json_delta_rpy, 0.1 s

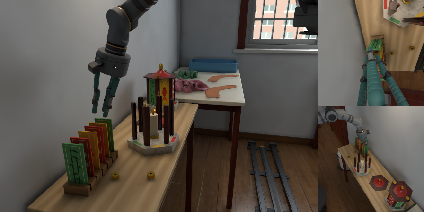R 793 -86 947, 31 1 -95, -80 -54 -26, 29. Base. Camera 397 611 1214, 26 -91 -31, -96 -27 -1

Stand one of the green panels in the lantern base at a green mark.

{"arm": {"position": {"x": 0.1, "y": -0.5, "z": -9.8}, "rotation": {"roll": 0.0, "pitch": -0.2, "yaw": 0.2}}}
